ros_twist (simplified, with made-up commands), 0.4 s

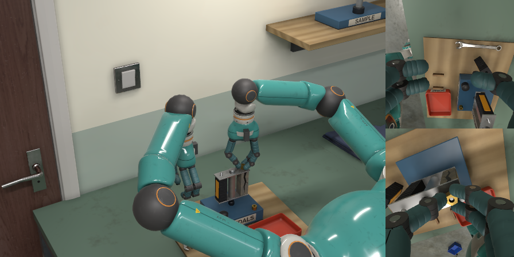R 475 -32 1057, -1 1 -100, -53 -85 0, 2, tips 0 -11 145, 12 8 147, -12 8 147. L 431 232 1110, 0 0 -100, 97 -26 0, 45, tips 0 32 129, 12 -30 131, -12 -30 131. Base. Camera -500 986 1962, 67 -57 -49, -65 -76 -1

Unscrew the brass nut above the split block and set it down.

right_twist: {linear: {x: 0.000, y: 0.000, z: 0.000}, angular: {x: 0.00, y: 0.00, z: 0.17}}
right_gripper: {position: 0.000}
right_thumb: {thumb_x: 0.000, thumb_y: -0.003, thumb_z: 0.000}
right_index: {index_x: 0.000, index_y: 0.004, index_z: 0.001}
right_middle: {middle_x: 0.000, middle_y: 0.003, middle_z: 0.001}
left_twist: {linear: {x: 0.000, y: 0.000, z: 0.000}, angular: {x: 0.00, y: 0.00, z: 0.00}}
left_gripper: {position: 0.045}
left_thumb: {thumb_x: 0.000, thumb_y: 0.000, thumb_z: 0.000}
left_index: {index_x: 0.000, index_y: 0.000, index_z: 0.000}
left_middle: {middle_x: 0.000, middle_y: 0.000, middle_z: 0.000}
cmd_vel: {linear: {x: 0.000, y: 0.000}, angular: {z: 0.000}}
